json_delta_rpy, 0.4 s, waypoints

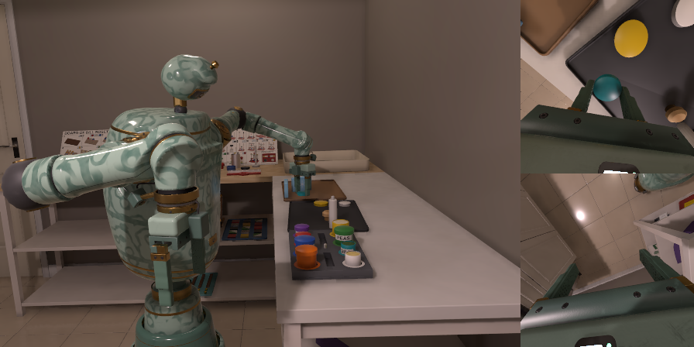R 341 -563 193, 1 -1 -100, -1 100 -1, 110. L 318 578 71, -1 0 -100, 81 -59 0, 46. Base. Camera 655 -1161 490, -28 94 -19, 96 28 -4

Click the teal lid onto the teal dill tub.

{"right": {"position": {"x": -0.1, "y": -0.5, "z": -0.2}}, "left": {"position": {"x": 17.9, "y": -42.1, "z": 74.0}, "rotation": {"roll": -0.1, "pitch": -0.1, "yaw": 0.0}, "grip": 0.33}, "base": {"forward": 0.0, "left": -0.1, "turn_left": 0.0}}
